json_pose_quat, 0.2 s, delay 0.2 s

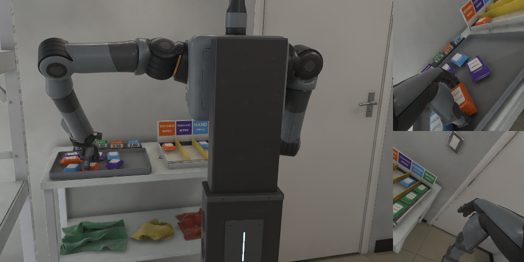R 424 -315 252, 0 0 -100, 100 0 0, 96, tips 17 -13 122, 29 106 123, 6 107 125, -18 107 121. L 348 496 21, 0 -1 -100, -99 13 0, 67, tips 17 -5 124, 27 -89 124, 6 -88 125, -13 -41 66. Base. Camera -1057 233 511, 97 -10 -24, -10 -99 2
{"right": {"position": [0.424, -0.315, 0.252], "rotation": [0.000, -0.707, -0.707, 0.000], "gripper": 0.096, "thumb": [0.017, -0.013, 0.122], "index": [0.029, 0.106, 0.123], "middle": [0.006, 0.107, 0.125], "ring": [-0.018, 0.107, 0.121]}, "left": {"position": [0.348, 0.496, 0.021], "rotation": [0.003, 0.661, -0.750, 0.002], "gripper": 0.067, "thumb": [0.017, -0.005, 0.124], "index": [0.027, -0.089, 0.124], "middle": [0.006, -0.088, 0.125], "ring": [-0.013, -0.041, 0.066]}, "base": [0.000, 0.000, 0.000]}

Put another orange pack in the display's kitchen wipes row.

{"left": {"position": [0.347, 0.496, 0.026], "gripper": 0.046, "thumb": [0.017, -0.012, 0.124], "index": [0.027, -0.084, 0.125], "middle": [0.006, -0.084, 0.124], "ring": [-0.013, -0.041, 0.061]}}
